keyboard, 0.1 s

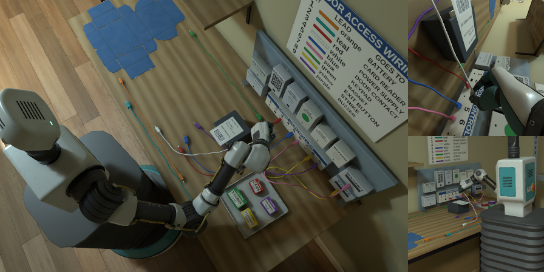R 206 1096 426, 69 66 30, -44 5 90, 0, tips 15 36 124, 17 58 125, 7 45 63, -10 43 56, -22 42 51. Base. Camera 1216, -4 93 36, 100 5 0

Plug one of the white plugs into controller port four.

> d8 f6 w7 q1
